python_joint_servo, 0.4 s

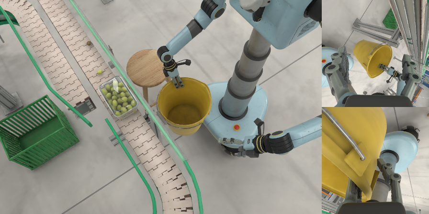R joints 4 2 61 28 -74 10, 326 -164 666, -10 42 -90, -37 -86 -35, 10. L joints -14 38 108 65 -57 45, 400 294 909, 45 -50 -74, 50 -55 67, 104. Torso joints 571. Camera 760 459 2064, -18 -37 -91, -83 55 -6
right.servo_j([0.073, 0.037, 1.071, 0.489, -1.288, 0.182])
right.gripper.move(0.010)
left.servo_j([-0.250, 0.659, 1.894, 1.130, -1.003, 0.780])
left.gripper.move(0.104)
torso.move(0.571)

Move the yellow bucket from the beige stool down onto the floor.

right.servo_j([0.270, -0.068, 0.774, 0.421, -1.188, 0.114])
right.gripper.move(0.000)
left.servo_j([-0.240, 0.656, 1.876, 1.139, -1.007, 0.769])
